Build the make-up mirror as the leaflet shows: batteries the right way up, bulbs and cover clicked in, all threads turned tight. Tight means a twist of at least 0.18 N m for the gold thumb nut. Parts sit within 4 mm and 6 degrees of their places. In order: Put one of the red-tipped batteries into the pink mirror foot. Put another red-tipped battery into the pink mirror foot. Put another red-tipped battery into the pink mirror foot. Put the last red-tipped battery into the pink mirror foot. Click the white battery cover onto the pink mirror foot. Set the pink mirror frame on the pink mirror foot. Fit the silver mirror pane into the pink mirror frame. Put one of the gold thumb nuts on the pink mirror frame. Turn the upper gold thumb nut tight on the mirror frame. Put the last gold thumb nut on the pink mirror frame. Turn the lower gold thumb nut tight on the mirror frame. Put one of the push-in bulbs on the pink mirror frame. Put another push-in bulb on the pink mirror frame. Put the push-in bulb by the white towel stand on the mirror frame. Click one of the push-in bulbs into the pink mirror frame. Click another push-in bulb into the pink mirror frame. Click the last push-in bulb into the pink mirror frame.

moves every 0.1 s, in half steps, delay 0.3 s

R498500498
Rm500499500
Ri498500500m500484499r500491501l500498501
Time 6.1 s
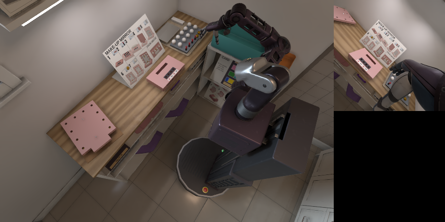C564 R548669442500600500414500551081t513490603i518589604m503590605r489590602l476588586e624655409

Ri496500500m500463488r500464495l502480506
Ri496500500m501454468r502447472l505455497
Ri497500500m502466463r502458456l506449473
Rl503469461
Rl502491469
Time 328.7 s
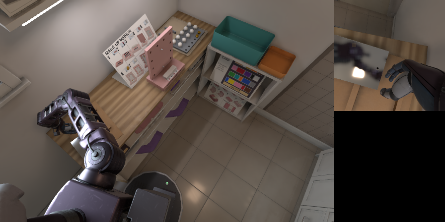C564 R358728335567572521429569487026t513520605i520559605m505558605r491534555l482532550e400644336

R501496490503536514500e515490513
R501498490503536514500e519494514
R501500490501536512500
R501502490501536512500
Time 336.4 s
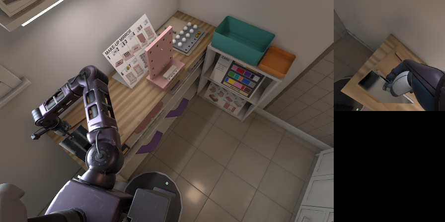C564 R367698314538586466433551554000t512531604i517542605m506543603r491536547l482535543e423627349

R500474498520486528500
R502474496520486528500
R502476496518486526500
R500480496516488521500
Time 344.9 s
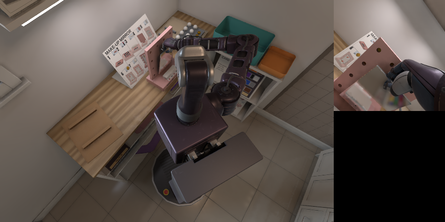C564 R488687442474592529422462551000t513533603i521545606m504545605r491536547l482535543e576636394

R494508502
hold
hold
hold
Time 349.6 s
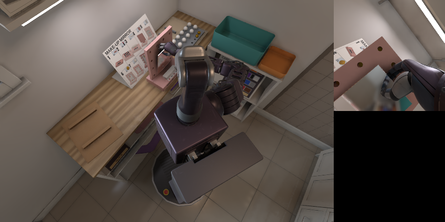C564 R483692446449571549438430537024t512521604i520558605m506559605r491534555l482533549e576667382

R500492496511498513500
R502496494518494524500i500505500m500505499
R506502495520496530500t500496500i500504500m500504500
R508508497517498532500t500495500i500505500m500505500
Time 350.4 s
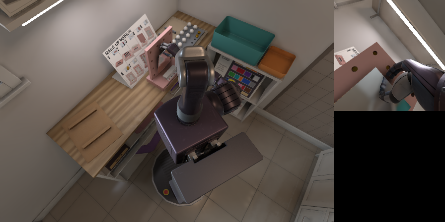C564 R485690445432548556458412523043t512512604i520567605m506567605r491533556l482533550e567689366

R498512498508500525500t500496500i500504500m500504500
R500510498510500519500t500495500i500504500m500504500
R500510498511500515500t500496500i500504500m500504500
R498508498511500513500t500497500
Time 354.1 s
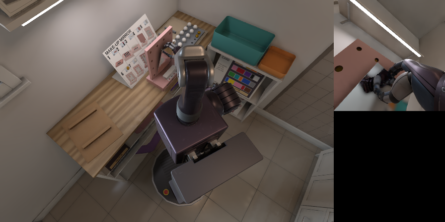C564 R489695451420526554490405531043t513513604i520568605m505569605r491533555l482533550e552696362

R498496500493498489500t499494501i500501500m500502501
R498494500493496489500t500505500i500497500m500497500r500500499
R498494500491496487500t501514497i500493499m500493499r500500497l500500498
R498494500489496485500t500501500i500499500m500499500r501500500l501500500
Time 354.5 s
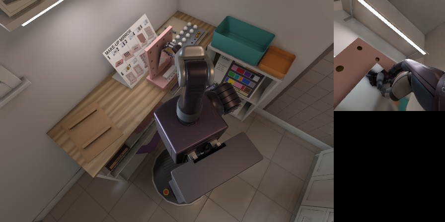C564 R489694451422535551482408536029t513521604i520562605m505563605r491534555l482533550e557694364

R498494498487496483500t501509498i500494499m500495499r500500499l501500499
R498492500486494481500t502519492i499488497m500490496r500501498l500500498
R496492500484494477500t504531484i498482494m499483493r500500497l500500498
R496492500482494474500t503525487m499487495l500500498
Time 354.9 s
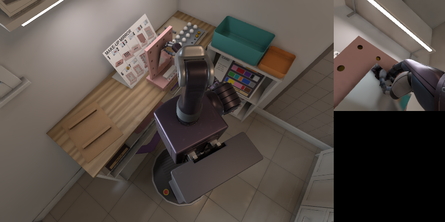C564 R489694452424546546472413542020t513526603i520559605m505559605r492534554l482533549e565688368

R498492500482494476500i498484495m499487495r500500498l501501498
R500496500489496485500t503520490m500487494r500500498
R500498500t503516493i499489497m500489496r500500498l500500498
Rt501510496i499494498m500494497r500500498l500500498
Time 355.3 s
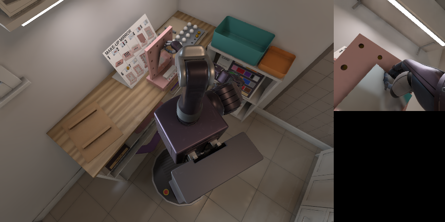C564 R489693451432564536457426551003t513537600i519552603m504552603r492534551l482533547e575671379

Rt500504499i499497499m500497499r500501498
R498502500500500500500t500500501i500498500m500499500l500501498
Rt500497501i500499500m500499500
Rt499495502i501500500m500501500r499501499
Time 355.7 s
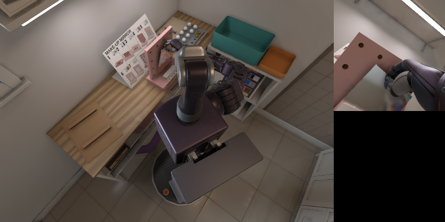C564 R489693451435568533453429553003t513536601i519551604m505552604r492534548l482534544e576668381

Rt499493502i500501500r499501500l500500501
R496498498497498494500t499496501i500499500m500499500r500500502l500499502
R496494498491496487500t500497501i500500501m500500501r500500503l500499503
R498490500489496485500t500495501i500501501m500501501r500499507l501498506
R498492500489496485500r500499506
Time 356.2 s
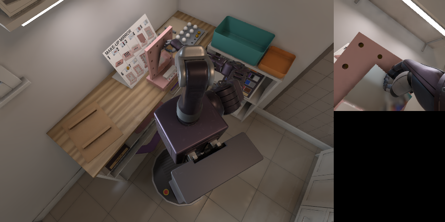C564 R489693452435569532452430553010t513530603i520553605m505553604r491535548l482535543e577666382

R498492498489496485500i500501500
R500492500487496485500t500505500i500494500m500496500
R498492500487496485500t500505500
R500494500491498485500t500505500i500494499m500496500
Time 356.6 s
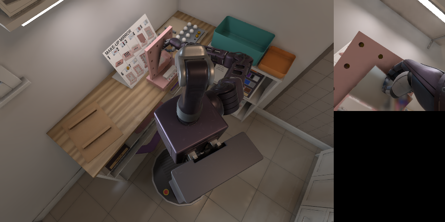C564 R489692452442577525444440556015t513526604i520553606m505553605r492534555l482532549e577653389

R502496498495498490500t500505500i500493499m500496500
Rm500496500
Rt500499500i499500500m500495500
Ri499501499m500495500
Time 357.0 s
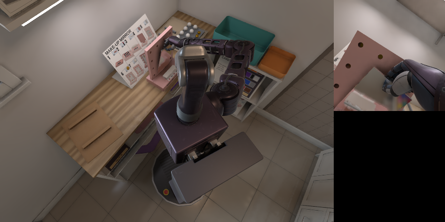C564 R489691452449584518437450560006t513530605i520547605m505549605r492534555l482532550e575641393

Rt501511496i499494498m500498498
Rt502526489i498487495m499492494r500500498l500501499
Rt505536480i496482492m499486490l500500498
R498498498t505536478i494481490m499484490r500500497
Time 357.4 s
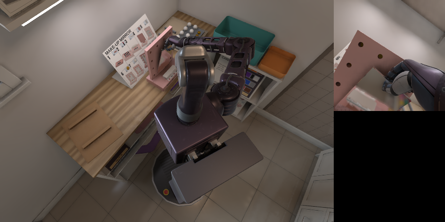C564 R490691452450585517436451560004t513529605i520546605m505545606r492534555l482532550e575640394

Rt505535479i494480490l501500498
Rr500500498l501501498
Rt505534480r500500498
Ri495479489r500500498l500500498
hold
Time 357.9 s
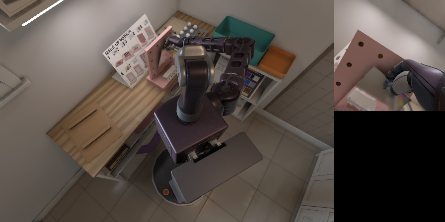C564 R489691452450585517436451560000t513534604i520545606m505546605r492534551l483533546e575640394

Rr500500498l500500498
R498496498
hold
Rr500501498l500501499
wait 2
R493498491508500501500
R487498485516502503500
R488498481518502503500
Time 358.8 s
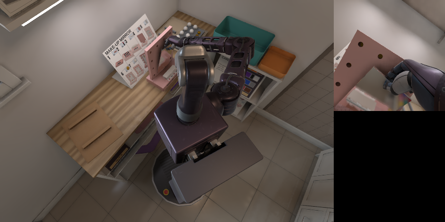C564 R489691452450585517436451560000t513534604i520545606m505546605r492535547l482534543e575640394

R488498481518500503500t505533480r499501499l500501499
R485498483520500504500
R485498487520500506500
R485498489517500507500
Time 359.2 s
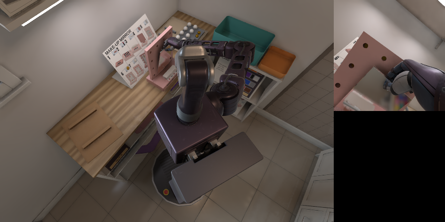C564 R487691449449582526438444554000t513534604i520545606m505546605r492535547l482535543e576646391

R485498491517502509500i495478488
R485500491517502509500
R487502493515502509500t505531482i494476487m499482488
hold
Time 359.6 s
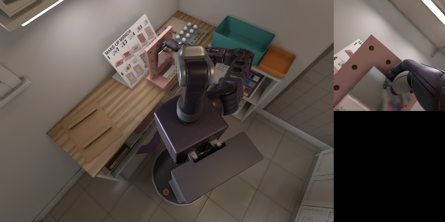C564 R484691447446576537441435547000t513535603i520547606m505547606r491536547l482535542e577655388

R494504498504500502500
Rt506529483i493474486m499481487
hold
hold
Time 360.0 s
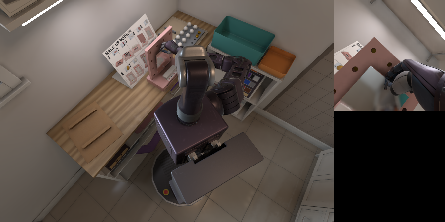C564 R483690446444571543443430543000t512536603i521548606m504547606r491536547l482535542e577662385

R498502504
R500502506
hold
hold
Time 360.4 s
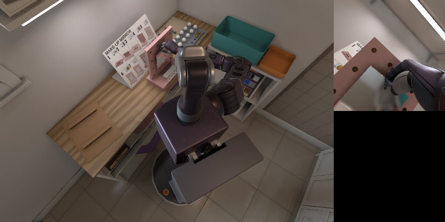C564 R483690447444571543443430543000t512535603i521548606m506547606r491536547l482535542e577662385

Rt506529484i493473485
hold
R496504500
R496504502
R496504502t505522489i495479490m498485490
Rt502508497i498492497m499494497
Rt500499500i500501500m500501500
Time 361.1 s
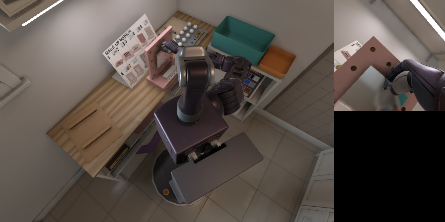C564 R484690447444571543443430543000t512535603i521548606m506547606r491536547l482535542e577662385

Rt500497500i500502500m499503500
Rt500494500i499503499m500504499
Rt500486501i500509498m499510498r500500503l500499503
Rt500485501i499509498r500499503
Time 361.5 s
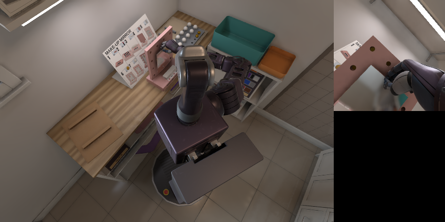C564 R484690448444571543443429543003t513535603i521551607m506550607r491536547l482535542e576662385

R498498498t500491501i499505499m499508499r500498506l501498505
Rt500498500i499500500r500500504l500499502
Rt500501500i500498500m500502500r500500503l500500501
R500498496m500501500r500500502l500500501
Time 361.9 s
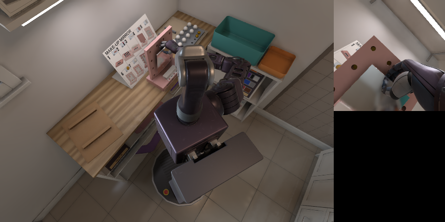C564 R484691448444571543443429542026t513521604i520560605m505559605r491535549l481534545e576663385

Ri500499500m500500501
R500498496m500499501r500500502
R500498496l501500501
R502500496m501498500r500500501l501500501
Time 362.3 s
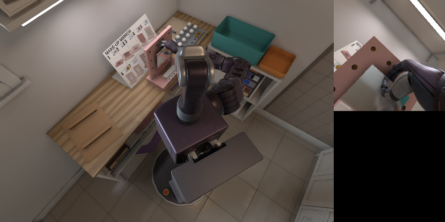C564 R484691448444571543443429542026t513521604i520558605m505560604r491534554l481533547e577663384

R502498496l500500501
R498498496502500502500t500495500i500505500m501505500l500500501
R497496494507498511500m500505500
R497496494514498519500
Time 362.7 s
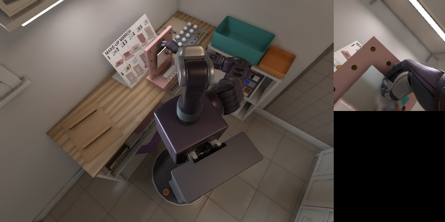C564 R484691447444571543444429542025t513521604i520558605m505559605r491534555l482533549e577663384

R500498494518500524500t500495500i500504500m499505500e451630416
R506504497520502526500e420636401
R512514497520504526500t500495500i500505500m500505500
R508514497520502526500
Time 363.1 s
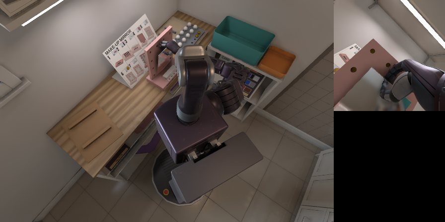C564 R484689447436562546450421536034t512516604i520563605m506563605r491534555l482533549e573679374

R504514496518502524500t500495500i500505500m500504500
R500512498518502524500
R500510498516500521500t500495500i500505500m500505500
R498508498514500519500
